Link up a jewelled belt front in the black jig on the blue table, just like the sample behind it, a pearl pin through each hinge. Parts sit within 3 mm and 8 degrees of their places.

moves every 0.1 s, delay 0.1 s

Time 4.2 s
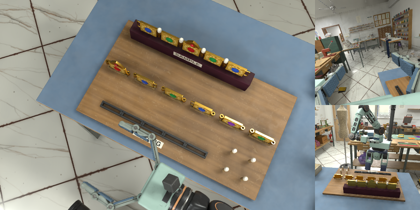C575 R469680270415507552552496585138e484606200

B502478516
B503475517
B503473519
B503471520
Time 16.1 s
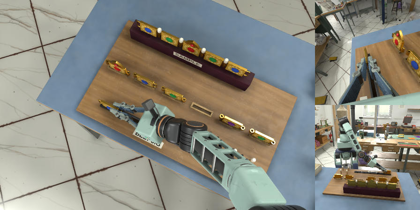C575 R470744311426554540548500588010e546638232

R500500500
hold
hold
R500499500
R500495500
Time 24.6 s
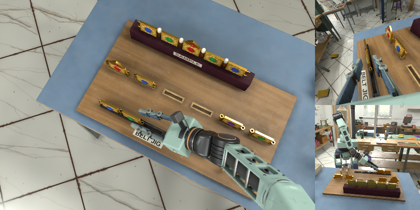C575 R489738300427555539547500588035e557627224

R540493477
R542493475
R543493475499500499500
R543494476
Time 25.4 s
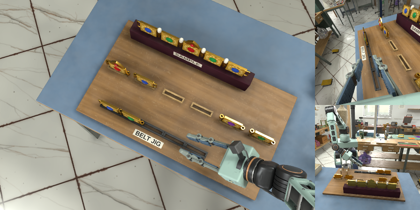C575 R525732279428558539548499588035e570615208

R542497476
R539498478
R533500481499499500500
R524503487
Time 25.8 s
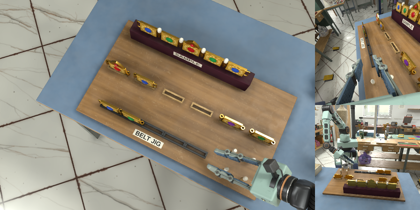C575 R543730268429558539548500588035e576612201

R513505493
R506505497
hold
hold
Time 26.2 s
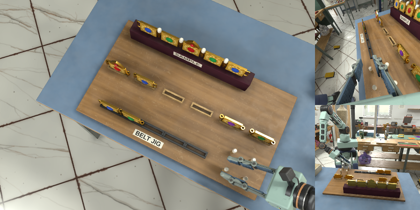C575 R551732264429559538547500588035e579613200

hold
R500504500500500499496
R500509500500500500493
R500515500500500500500
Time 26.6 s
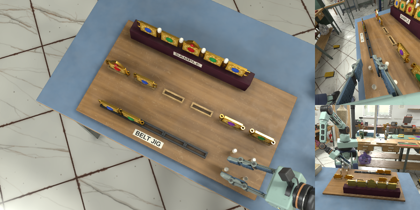C575 R551733264429559538547500588033e579614200

R501518500
R500515500
R500511500
hold
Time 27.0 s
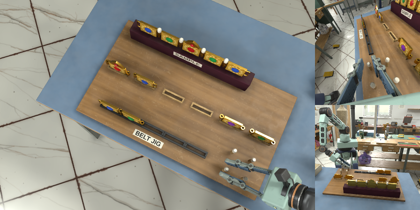C575 R551740264429559538547500588028e582619203

R500502500
R500500500500500500472
hold
hold
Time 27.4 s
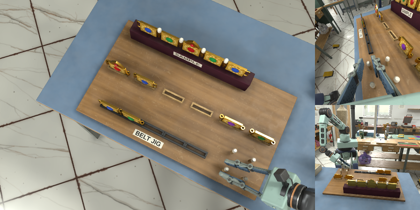C575 R551741264429559538547500588022e583620204

hold
hold
hold
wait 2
R500495500
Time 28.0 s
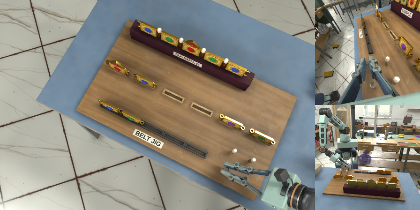C575 R551741264429559538547500588011e583620203

R500490500
R500483500
R499478501
R493480504
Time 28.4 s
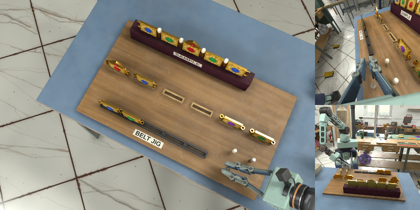C575 R551736264429559538547500588011e581616202

R484485508
R473491515
R465494520
R459495523
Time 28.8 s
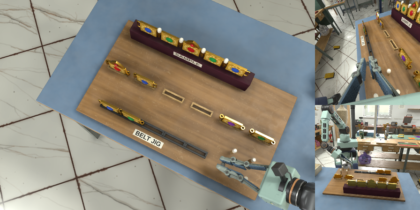C575 R544729268429559538547500588011e576612201

R457495524
R456495525
R456496525
R456497525
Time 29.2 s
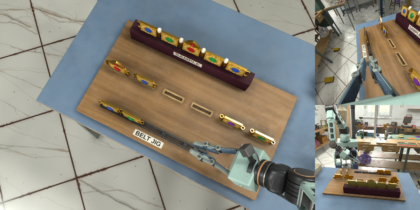C575 R525727279429559538547500588011e568611206

R456498525
R455498526
R456498525
R456498525
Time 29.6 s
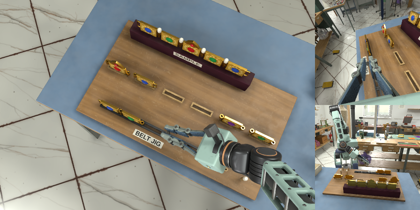C575 R506726290429559538547500588011e560613213

R456498525
R456499525
R459500524
R465502520
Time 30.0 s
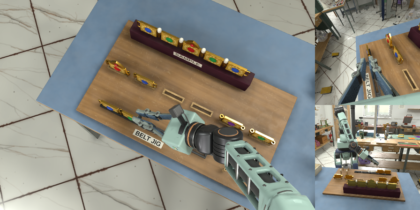C575 R486726302429559538547500588011e550618220

R472503516
R484505510
R493507504
R499505501
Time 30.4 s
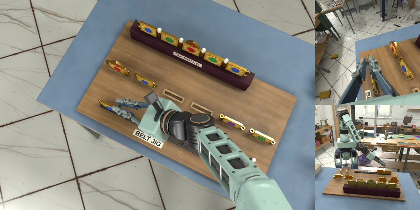C575 R473727309429559538547500588011e543622225

hold
hold
hold
R500505500
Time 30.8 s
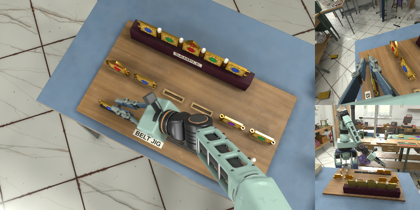C575 R473728309429559538547500588011e543624225

R500510501
R500511501
R501510500
R500510499
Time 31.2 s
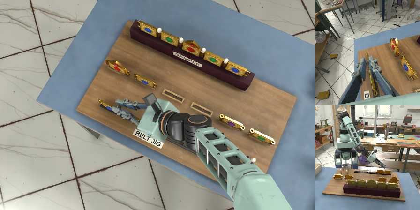C575 R473732310429559538547500588011e544626227

R500510500
R500510501
R500510500
R500509500
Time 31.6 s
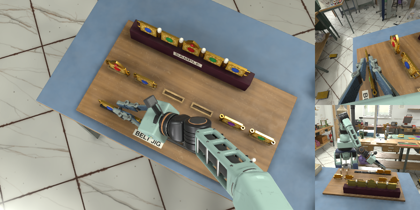C575 R473737310429559538547500588011e544629228

R500507500
hold
R500502500
hold
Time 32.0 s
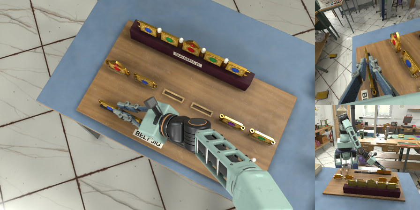C575 R473739310429559538547500588011e545631229

hold
R500502500500500500524
hold
hold
R499499500
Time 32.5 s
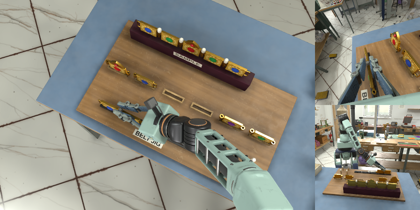C575 R473740310429559538547500588019e545632230

hold
hold
R500497500
R500492500
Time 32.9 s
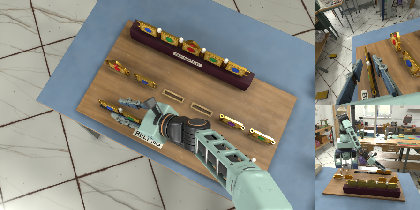C575 R473739310429559538547500588035e545632230

R500487503
R500483509
R501482520
R503485534500500501500
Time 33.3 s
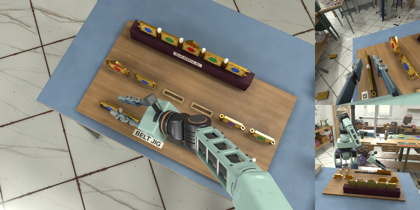C575 R473734311429559538547500588035e544629228

R503489544501500503500
R503491550502500503500
R503493548502501503500
R502495543
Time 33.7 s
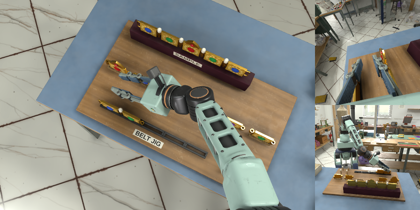C575 R474728329427556538547500588035e538637233

R502500531501501502500
R501505517
R501506508
hold
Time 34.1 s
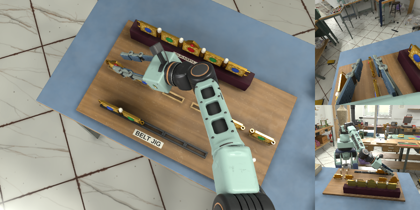C575 R475728343426554539547501588035e534650237

R500500501
hold
hold
hold
R500504500500500500496
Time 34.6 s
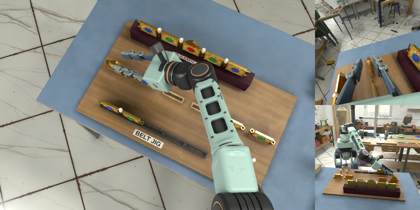C575 R475729344426554540547500588035e534651238

R499509500500500500493
R499518500
R499523500
R499525501
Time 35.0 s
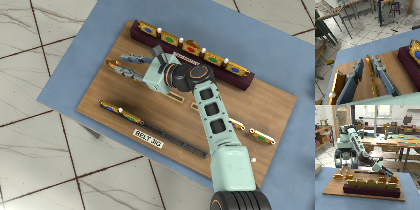C575 R475735343426554540547500588028e534654238

R500522501
R500517500
R500510500500500500497
R500505500
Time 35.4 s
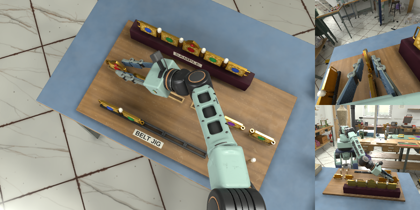C575 R475743344426554540547500588028e534662239

hold
hold
R500500500500500500475
hold
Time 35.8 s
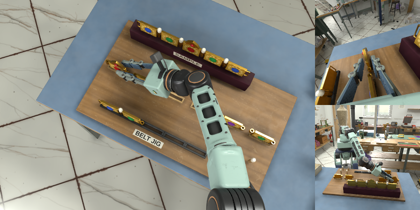C575 R475744344426554539547500588024e534663239

hold
hold
hold
hold
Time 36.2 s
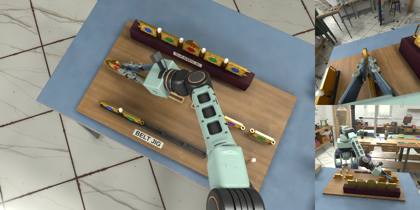C575 R475744344426554539547500588007e534663239

R500495500
R500489498
R502481492
R505477484
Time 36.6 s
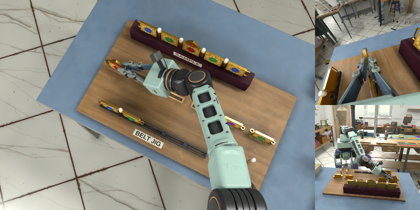C575 R475741343426554540547500588007e534661239

R514480472
R522486462e524454485
R527491457e528459482
R530494455500499500500e529466482
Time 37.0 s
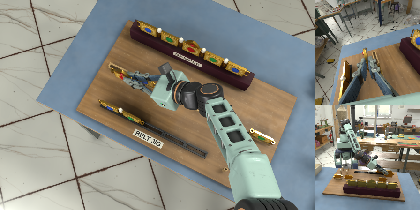C575 R482733330426554541548500588007e542643235

R531497457
R532499458
R531501456
R529502457
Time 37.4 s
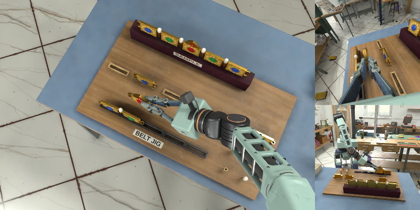C575 R495732310426554541548499588007e555629226

R524503461
R517505468
R508508480
R502509491
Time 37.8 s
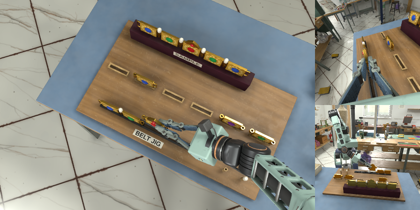C575 R505734294426554540548500588007e564623218

R500506497
hold
hold
hold
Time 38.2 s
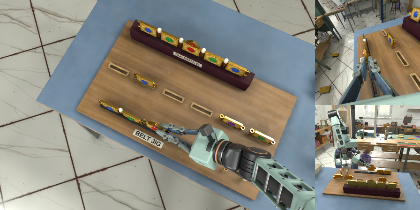C575 R505736293426554540547500588007e566624218

R498503502
R496506503
R494510503
R495512502
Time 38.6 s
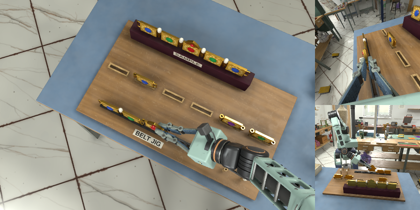C575 R503738293426554540547500588007e565625219

R497512501
R500510501
R501508500
R500509500
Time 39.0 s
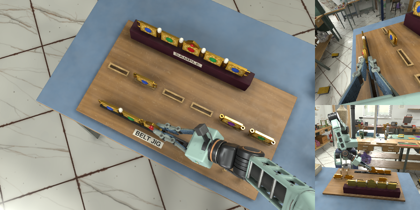C575 R503742294426554540547500588007e566629222

hold
hold
R500501500
hold
R500501500500500500528
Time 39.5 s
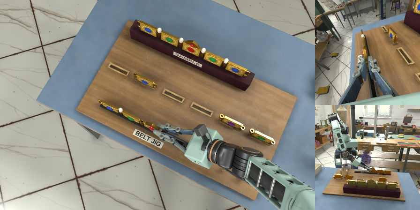C575 R502744294426554540547500588007e566631223

hold
hold
hold
hold
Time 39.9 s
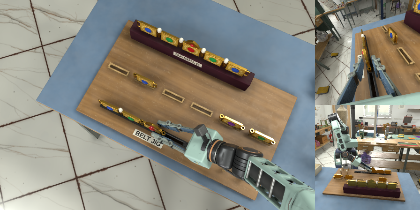C575 R502744294426554540547500588034e566631223

hold
R500498500
R500494500
R502488499
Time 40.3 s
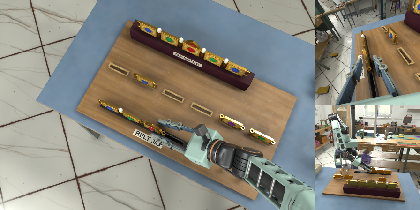C575 R502744294426554540547500588035e566631222

R506483498
R516482496
R527485492
R536487489499500499500
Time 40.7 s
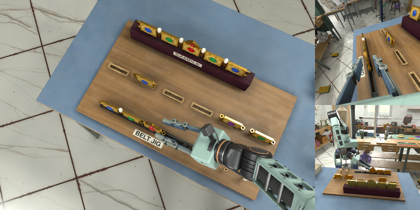C575 R507737292426554540547500588035e566625219

R542487488
R544487488499499499500
R546489487499499498500
R546490487
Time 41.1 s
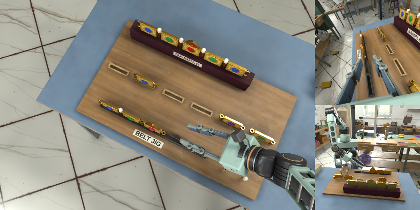C575 R526731287427556539547500588035e570619212

R546491487499500499500
R545494487499500499500
R545496487499500499500
R539500489499500499500
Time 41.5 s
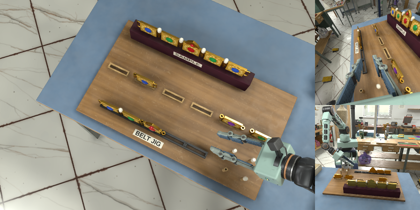C575 R546727280428558539547500588035e575616206

R530507492
R518511496
R508511498
R502508500500500499500
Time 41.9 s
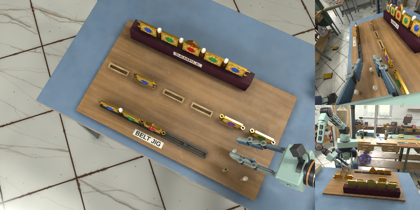C575 R558730277428558538547500588035e580619205

hold
R499501500
hold
hold
